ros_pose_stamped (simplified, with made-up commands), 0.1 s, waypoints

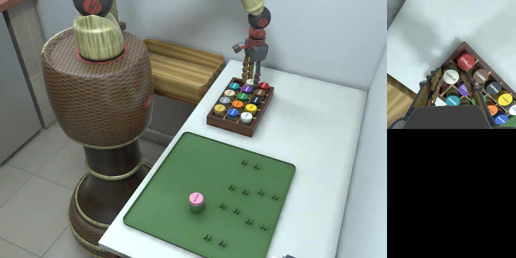R 528 289 807, 0 0 -100, 66 -75 0, 56. Camera 763 -1010 1702, -26 70 -66, 94 35 0
pose: {position: {x: 0.5276, y: 0.2893, z: 0.8070}, orientation: {x: 0.936, y: 0.352, z: 0.000, w: 0.000}}
gripper: {position: 0.0555}

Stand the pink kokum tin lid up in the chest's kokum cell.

pose: {position: {x: 0.5286, y: 0.2893, z: 0.8068}, orientation: {x: 0.937, y: 0.349, z: 0.000, w: -0.001}}
